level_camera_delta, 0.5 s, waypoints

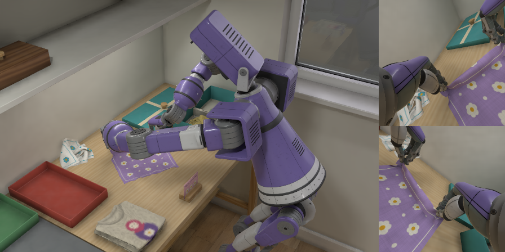R -160 1223 1750, -6 99 15, -76 -14 64, 0, tips 17 39 125, 22 51 126, 8 50 127, -12 47 122. L -342 1220 1670, -6 99 15, 25 16 -96, 0, tips 13 -40 125, 22 -49 125, 8 -51 127, -13 -47 121. Base. Camera 1281, 0 55 83, 100 0 0

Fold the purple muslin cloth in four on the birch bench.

R493507516501500501500t502533483i497481491m496487493r500500500 L493508515501499501500t506467483i497520491m496512493r500500500 B500500500
